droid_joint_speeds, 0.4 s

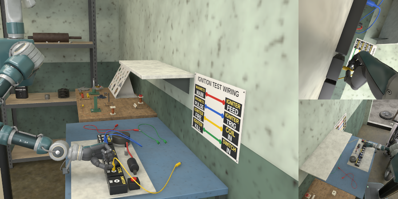R joints -52 21 39 104 29 9 -60, 244 -587 68, 39 -87 -30, 92 38 10, 0, tips 17 36 106, 19 56 108, 6 45 63, -10 43 56, -22 42 51. Torso joints 755. Base. Camera -231 -1448 584, 57 78 -25, 81 -59 2

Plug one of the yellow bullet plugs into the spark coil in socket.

[0.03, 0.02, -0.04, -0.09, -0.01, 0.07, 0.01, 1.00, 0.002, 0.009, -0.009, 0.002, -0.007, -0.009, 0.000, 0.000, 0.000, 0.000, 0.000, 0.000, 0.000, 0.000, 0.000, -0.001, 0.000, 0.000, 0.000]
